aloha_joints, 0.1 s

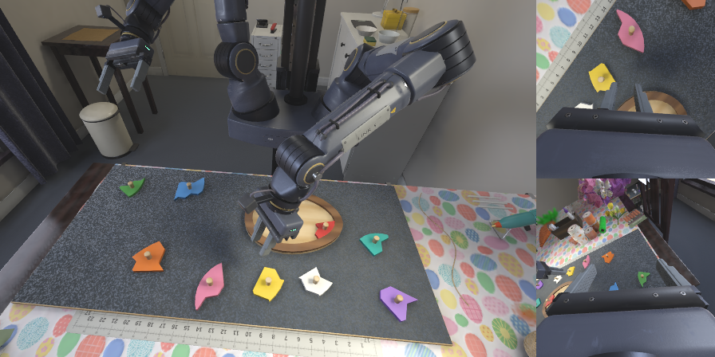R joints 47 -19 -24 132 67 45 77, 290 -458 294, 85 -9 -52, -25 -94 -25, 110. L joints -5 65 32 75 -53 46 -2, 577 -69 97, 19 -28 -94, -82 -57 0, 30. Torso joints 499. Base. Camera 870 -42 593, -71 -4 -71, -8 100 3
[-0.084, 1.136, 0.559, 1.308, -0.922, 0.806, -0.028, 0.27, 0.824, -0.331, -0.418, 2.296, 1.167, 0.781, 1.339, 1.00, 0.499, 0.000, 0.000, 0.000]

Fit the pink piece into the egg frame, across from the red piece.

[-0.191, 1.264, 0.561, 1.075, -0.927, 0.864, 0.009, 0.27, 0.824, -0.331, -0.419, 2.296, 1.166, 0.783, 1.340, 1.00, 0.499, 0.000, 0.000, 0.000]
